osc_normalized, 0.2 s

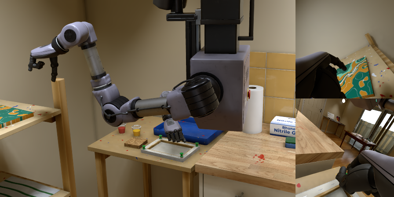R 238 -342 59, -30 13 -94, -34 91 24, 0, tips 35 65 102, 22 42 64, 5 41 64, -11 37 59, -27 36 54. L 632 169 521, 34 -6 -94, -94 -4 -34, 59, tips 15 4 124, 25 -97 125, 5 -43 74, -11 -40 66, -27 -38 60. Base. Camera -187 1418 837, 30 -91 -29, -95 -30 -4

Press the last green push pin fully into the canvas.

[-0.095, 0.132, -0.133, -0.005, -0.075, -0.087, 1.00, 0.000, 0.000, 0.000, 0.000, 0.000, 0.000, 0.000, 0.000, 0.000, 0.000, 0.000, 0.000, 0.000, 0.000, 0.000, 0.000, 0.000, 0.000, 0.000, 0.000, 0.000, -0.23, 0.000, 0.000, 0.000, 0.000, 0.000, 0.000, 0.000, 0.000, 0.000, 0.000, 0.000, 0.000, 0.000, 0.000, 0.000, 0.000, 0.000, 0.000]
